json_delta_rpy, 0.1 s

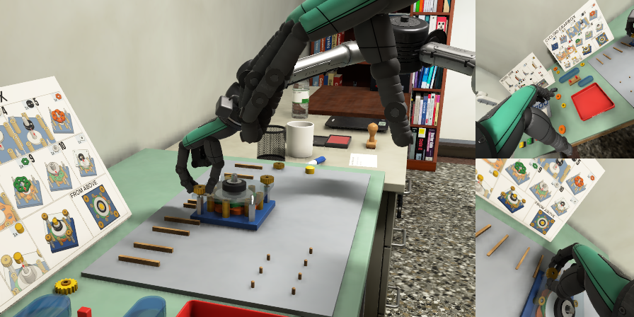R 670 -176 77, 0 0 -100, 98 -18 0, 17, tips 15 31 123, 24 64 124, 6 64 124, -10 40 64, -21 39 57. L 423 292 307, 0 0 -100, -100 0 0, 96, tips 15 12 123, 21 -106 124, 4 -106 125, -13 -107 122, -28 -104 102. Base. Camera 401 732 408, 21 -94 -28, -98 -22 1

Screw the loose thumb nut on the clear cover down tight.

{"right": {"position": {"x": -0.4, "y": 0.3, "z": -0.1}, "rotation": {"roll": 0.0, "pitch": 0.0, "yaw": -11.5}, "grip": 0.02, "thumb": {"thumb_x": 0.7, "thumb_y": 2.8, "thumb_z": -1.2}, "middle": {"middle_x": -0.1, "middle_y": -2.2, "middle_z": -0.1}}}
